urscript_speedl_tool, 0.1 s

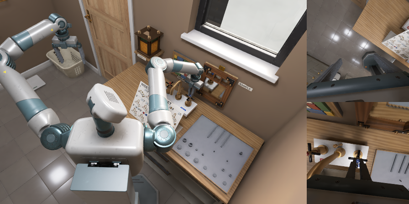R 313 1091 959, -1 100 0, 74 0 -67, 14. L -491 766 943, 0 100 0, 100 0 -2, 128. Base. Camera 1279, 2 78 63, 100 -2 0

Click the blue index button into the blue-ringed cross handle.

speedl(in_tool([-0.011, -0.007, -0.008, 0.00, 0.00, 0.00]), a=5) # right
rq_move(255) # right
speedl(in_tool([-0.006, 0.000, -0.003, 0.00, 0.00, 0.00]), a=5) # left
rq_move(0) # left
set_base([0.000, 0.000, 0.00])
